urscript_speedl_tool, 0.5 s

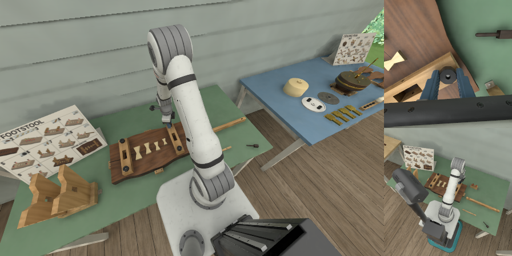R -151 687 526, -1 100 0, 4 0 100, 29. Base. Camera 777, 0 81 59, 100 0 0

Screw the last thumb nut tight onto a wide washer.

speedl(in_tool([0.000, 0.000, 0.001, 0.00, 0.00, 2.11]), a=5)
rq_move(254)
set_base([0.000, 0.000, 0.000])
